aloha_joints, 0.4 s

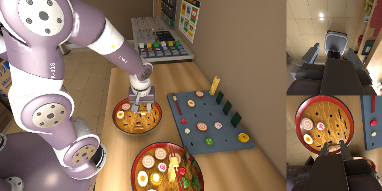R joints 42 -4 13 131 10 34 -52, 280 -356 147, 14 0 -99, 5 -100 1, 39. L joints -21 6 27 116 0 31 21, 341 78 78, 0 0 -100, 0 -100 0, 94. Torso joints 621. Base. Camera -128 -409 594, 74 9 -67, 9 -100 -3
[-0.375, 0.102, 0.477, 2.019, 0.001, 0.543, 0.374, 1.00, 0.724, -0.064, 0.226, 2.281, 0.168, 0.592, -0.909, 0.41, 0.621, 0.000, 0.000, 0.000]

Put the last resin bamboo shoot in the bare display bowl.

[-0.374, 0.103, 0.479, 2.020, 0.002, 0.539, 0.372, 1.00, 0.683, -0.040, 0.306, 2.364, 0.266, 0.428, -1.113, 0.00, 0.621, 0.000, 0.000, 0.000]
